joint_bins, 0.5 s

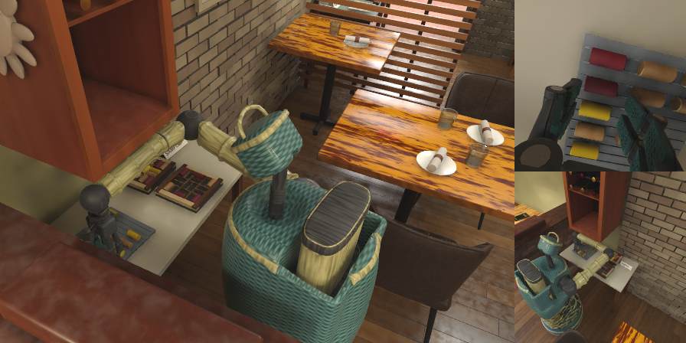R joints 100 6 90 104 -80 -89 7, 552 239 71, 0 -1 -100, 100 1 0, 59. Torso joints 407. Base. Camera -338 755 1202, 40 -66 -64, -83 -55 5

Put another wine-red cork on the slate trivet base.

127 121 128 122 128 128 119 136 129 128 128 128
